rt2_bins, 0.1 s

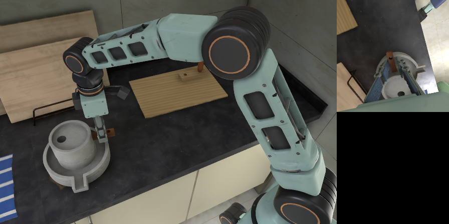R 545 186 119, 0 0 -100, -91 43 0, 28. Base. Camera 59 394 771, 47 -47 -74, -68 -74 4

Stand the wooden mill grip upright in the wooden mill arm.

0 128 128 132 127 128 128 191 128 128 128
